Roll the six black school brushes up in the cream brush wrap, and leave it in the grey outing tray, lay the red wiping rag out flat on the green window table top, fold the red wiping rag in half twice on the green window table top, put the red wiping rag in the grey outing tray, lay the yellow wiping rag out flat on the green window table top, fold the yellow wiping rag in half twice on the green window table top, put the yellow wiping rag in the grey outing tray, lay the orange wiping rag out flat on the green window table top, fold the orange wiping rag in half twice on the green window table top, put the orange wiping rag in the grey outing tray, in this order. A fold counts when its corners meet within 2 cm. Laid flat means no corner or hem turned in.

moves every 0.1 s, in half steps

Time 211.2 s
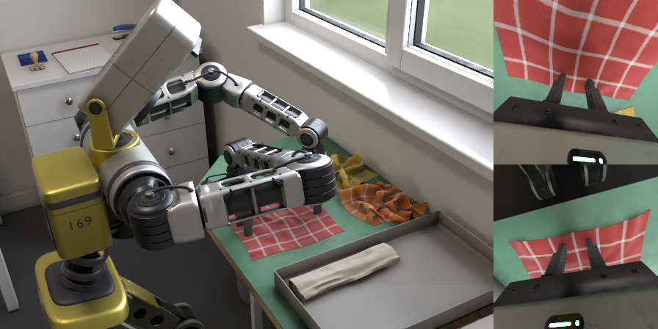C530 R486718548500600500456500590037e523646489 L530718569501600500455500589038e468640599

hold
hold
hold
L499504502499500502503
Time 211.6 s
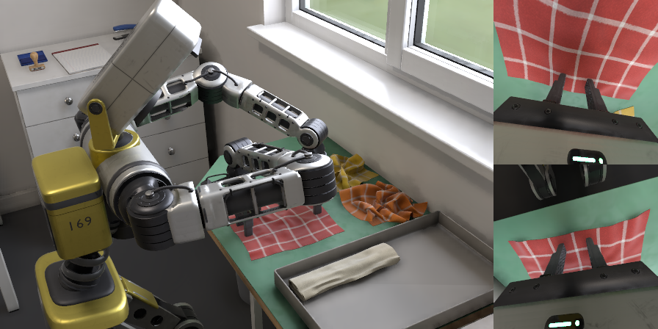C530 R486718548500600500456500590039e523646489 L530718569501600500455500589038e468640598

hold
hold
R501506498500500500494 L500504500500500500493
hold
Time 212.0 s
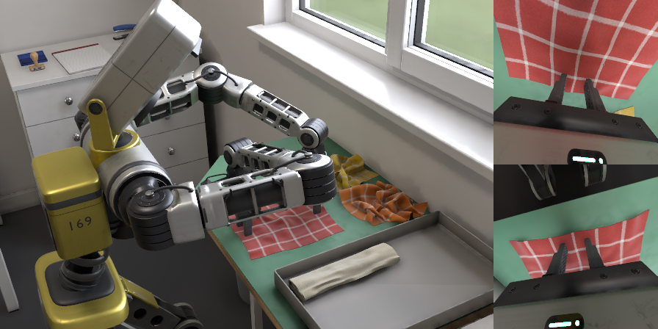C530 R486718548500600500456500590034e523646489 L530718569500600500455500589034e468640598

hold
hold
R501506498500500500495 L500504500500500500494
hold
hold
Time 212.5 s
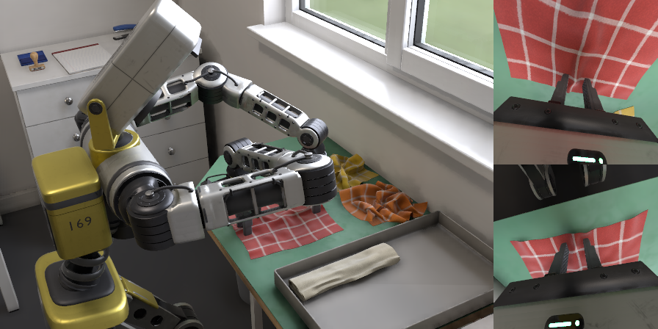C530 R486718548500600500456500590029e523646489 L530718569501600500455500589028e468640598

R500506500500500500494 L499504502500500500495
hold
hold
R500506500500500500494 L500504500499500502494
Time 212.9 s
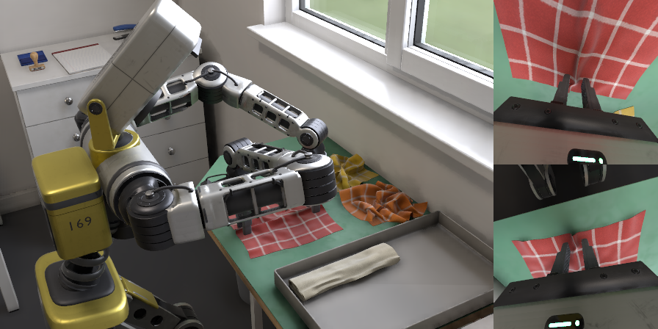C530 R486718548500600500456500590023e523646489 L530718569501600500455500589023e468640599

hold
R501506498
hold
R501506498500500500494 L498504499500500500494
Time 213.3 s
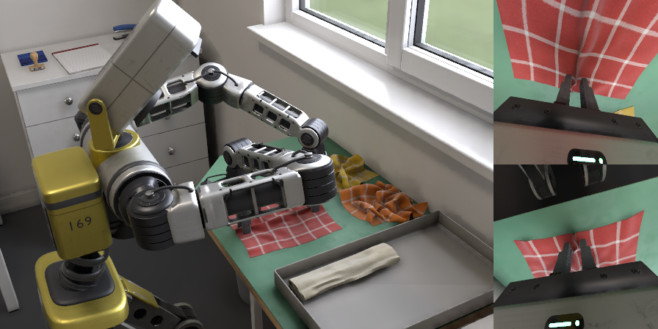C530 R486718548500600500456500590012e523646489 L530718569500600500455500589012e468640598

hold
hold
hold
R500506500498500499494 L499504502500500500494
R500506500498500499494 L499504502500500500494
